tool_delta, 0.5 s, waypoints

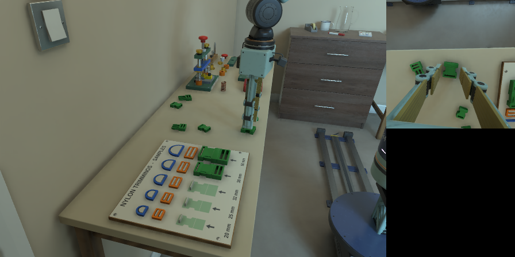R 198 432 865, -1 100 0, -43 -1 -91, 50. Camera 484, 0 48 88, 100 -1 0

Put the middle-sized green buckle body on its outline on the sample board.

R499500524500500500500
